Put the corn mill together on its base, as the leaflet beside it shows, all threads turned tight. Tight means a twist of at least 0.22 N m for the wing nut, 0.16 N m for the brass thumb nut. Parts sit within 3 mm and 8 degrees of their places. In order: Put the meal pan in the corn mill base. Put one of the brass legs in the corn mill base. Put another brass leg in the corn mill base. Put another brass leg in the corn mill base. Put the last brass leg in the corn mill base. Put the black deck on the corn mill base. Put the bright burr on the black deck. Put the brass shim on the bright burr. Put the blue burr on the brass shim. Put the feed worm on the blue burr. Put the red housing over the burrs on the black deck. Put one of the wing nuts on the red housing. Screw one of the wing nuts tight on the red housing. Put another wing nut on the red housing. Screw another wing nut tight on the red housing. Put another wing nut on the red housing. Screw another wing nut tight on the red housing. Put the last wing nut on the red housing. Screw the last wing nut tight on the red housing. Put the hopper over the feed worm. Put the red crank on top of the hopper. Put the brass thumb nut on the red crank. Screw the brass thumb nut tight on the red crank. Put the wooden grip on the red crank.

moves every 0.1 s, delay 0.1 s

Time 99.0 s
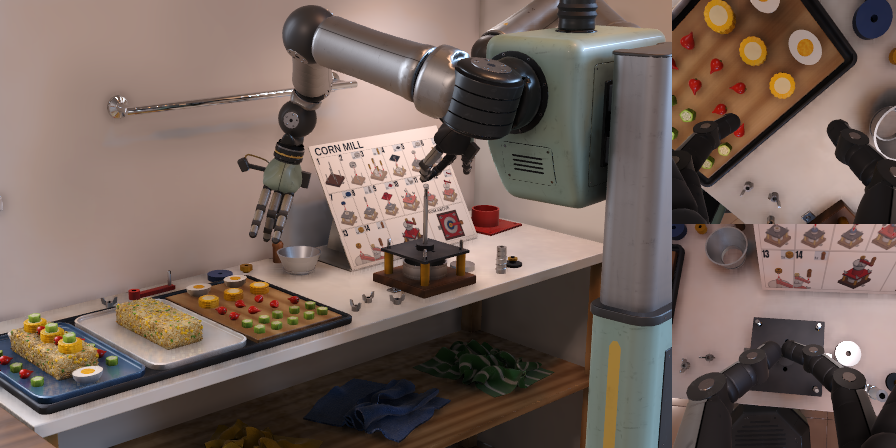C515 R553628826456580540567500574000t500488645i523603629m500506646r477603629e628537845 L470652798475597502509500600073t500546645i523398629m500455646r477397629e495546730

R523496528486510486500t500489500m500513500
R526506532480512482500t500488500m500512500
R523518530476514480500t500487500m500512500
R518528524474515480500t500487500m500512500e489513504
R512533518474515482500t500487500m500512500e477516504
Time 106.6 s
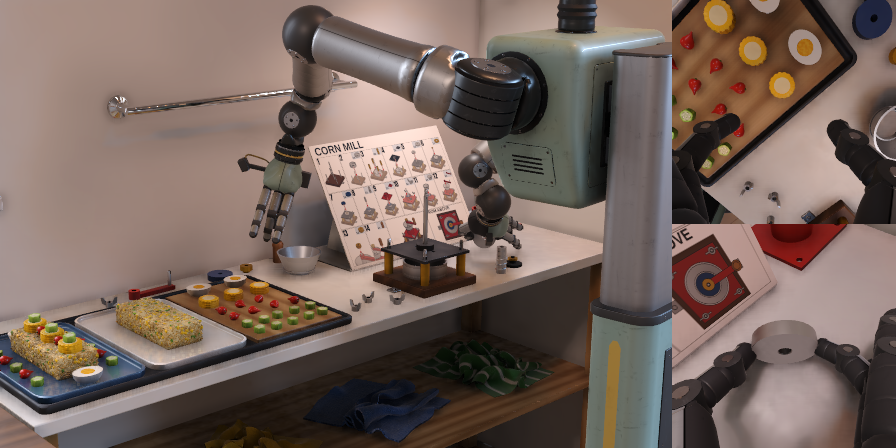C515 R591678885504555583600500495047t500468645i523584643m500532646r477579645e631582849 L471651798475597502509500600073t500546645i523398629m500455646r477397629e495546730

hold
hold
hold
R500501498502500500500
R500503498503500500500
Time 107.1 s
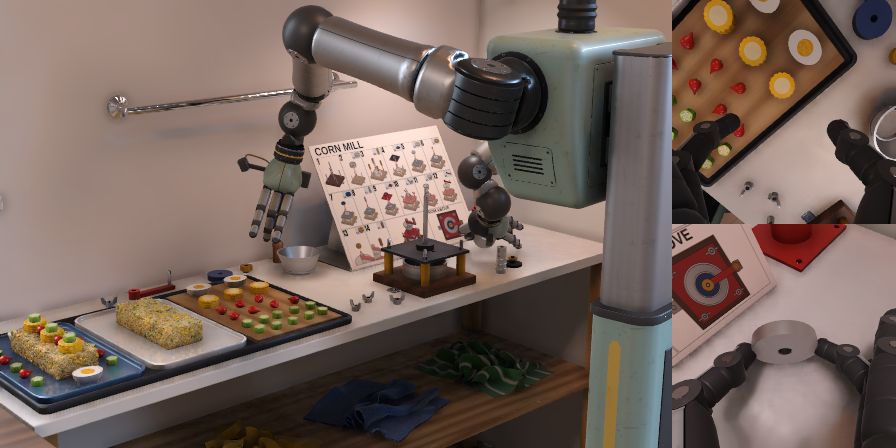C515 R591678885504554584600500495047t500468645i523584643m500532646r477579645e630582849 L470651798475597502509500600073t500546645i523398629m500455646r477397629e495546730

R500503498503500500500
R500502498
R500501498
R500499498501501500500
hold
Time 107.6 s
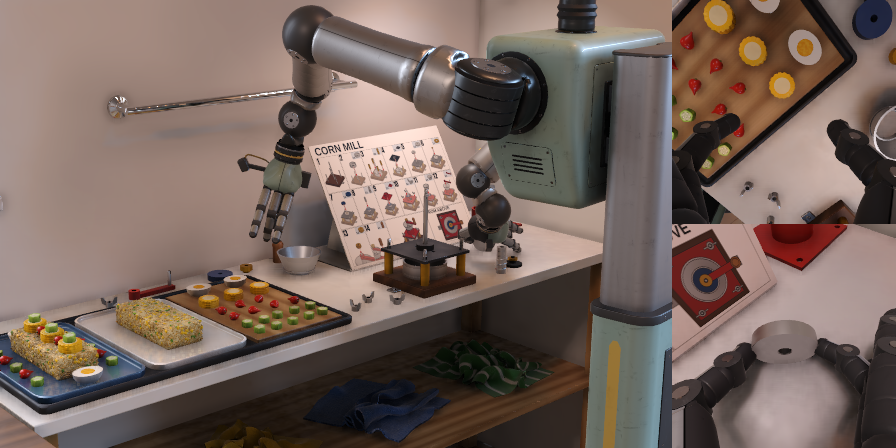C515 R591681885504552586600500495047t500468645i523584643m500532646r477579645e628586848 L470652798475597502509500600073t500546645i523398629m500455646r477397629e495546730

hold
hold
R501499499
R501500499
hold
hold
